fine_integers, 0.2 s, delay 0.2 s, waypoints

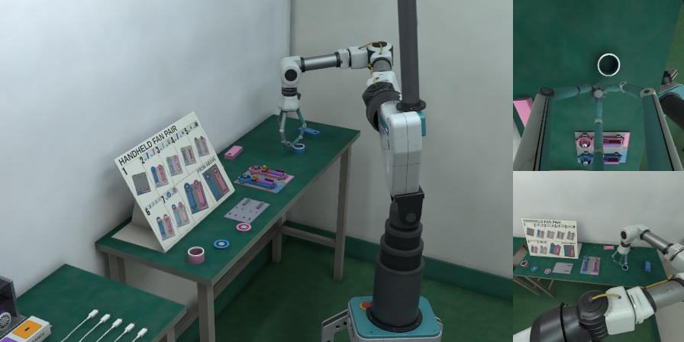R 344 -532 60, 0 0 -100, -51 86 0, 31, tips 0 -22 199, 20 12 199, -18 10 199. Base. Camera 551 1823 1097, -3 -90 -44, -100 3 0
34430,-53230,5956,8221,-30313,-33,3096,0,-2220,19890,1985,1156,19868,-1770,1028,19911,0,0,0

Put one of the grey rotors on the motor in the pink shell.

39324,-47953,6103,10014,-29842,-3,1642,0,-857,19515,413,179,19291,-243,-140,19305,-7,-8,8
